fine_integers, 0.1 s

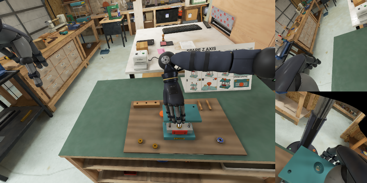R 460 -174 201, -8 -13 -99, -86 51 0, 84, tips 14 -3 125, 20 96 125, 4 97 125, -13 97 122, -27 92 108. L 584 221 497, 0 0 -100, -100 0 0, 96, tips 15 12 123, 21 -106 124, 4 -106 125, -13 -107 122, -28 -104 102. Base. Camera 188 97 646, 72 -26 -64, -44 -89 -13
46022,-17442,20062,14805,-26136,1086,8411,1442,-270,12452,2049,9621,12548,392,9661,12511,-1283,9665,12161,-2730,9156,10836,58401,22112,49676,22210,-22211,-5,9600,1509,1200,12309,2107,-10565,12424,401,-10619,12530,-1252,-10691,12154,-2811,-10438,10222,0,0,0

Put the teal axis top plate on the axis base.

46132,-17549,20147,14785,-26152,1091,6906,1516,3043,12363,2003,7949,12664,449,8506,12484,-1242,9145,12195,-2761,9313,10776,58363,22144,49697,22213,-22209,3,9600,1509,1200,12309,2107,-10565,12424,401,-10619,12530,-1252,-10691,12154,-2811,-10438,10222,8,-7,3
